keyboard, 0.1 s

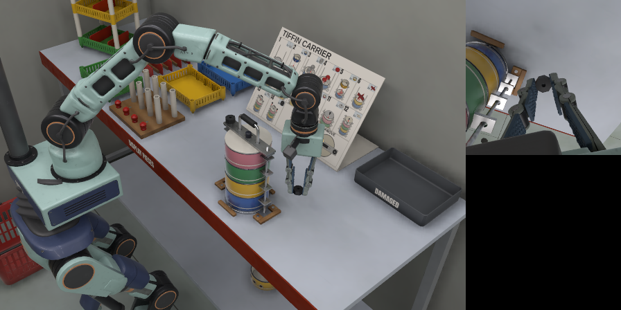R 165 901 990, 1 100 0, 97 -1 -22, 24. Base. Camera 1011, 0 63 78, 100 0 0

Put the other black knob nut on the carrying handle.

> r22 w1 e3 x24
